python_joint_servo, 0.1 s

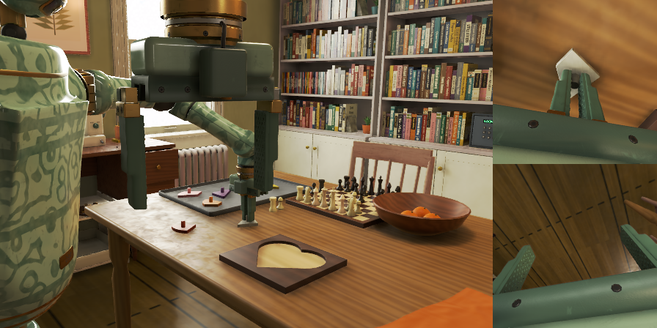R joints 150 66 -121 107 153 -121 139, 444 -367 329, 0 -1 -100, 87 50 -1, 110. L joints 102 65 -120 84 114 -71 -94, 495 460 24, 0 -1 -100, 74 -67 1, 10. Torso joints 256. Base. Camera 476 -729 420, 1 98 -20, 100 -1 1
right.servo_j([2.610, 1.147, -2.118, 1.865, 2.671, -2.121, 2.426])
right.gripper.move(0.110)
left.servo_j([1.782, 1.131, -2.103, 1.472, 1.983, -1.235, -1.641])
left.gripper.move(0.010)
torso.move(0.256)
base.move(0.000, 0.000, 0.000)

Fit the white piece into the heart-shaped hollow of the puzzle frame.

left.servo_j([1.789, 1.136, -2.102, 1.479, 1.984, -1.244, -1.636])
left.gripper.move(0.000)
